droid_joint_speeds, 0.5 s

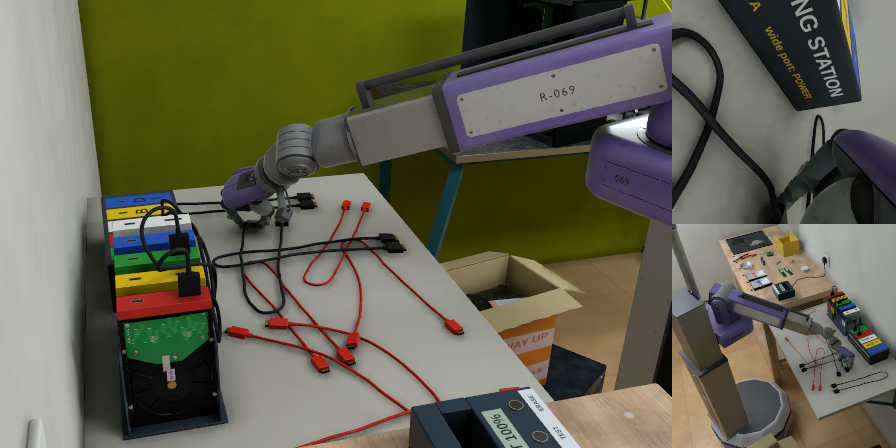R joints 52 69 116 -41 -33 10, 405 -582 15, -39 -37 -84, 71 -71 -2, 3, tips 14 31 121, 16 65 122, 7 33 78, -8 29 71, -16 30 61. Torso joints 705. Base. Camera 992 511 604, -52 -74 -43, -82 57 2

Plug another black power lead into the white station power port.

[0.00, 0.10, -0.021, 0.09, -0.08, -0.11, 1.00, -0.003, -0.015, 0.005, -0.001, 0.015, 0.004, 0.000, 0.001, -0.007, 0.000, -0.001, -0.006, 0.000, 0.001, -0.002, 0.000, 0.000, 0.000, 0.000]
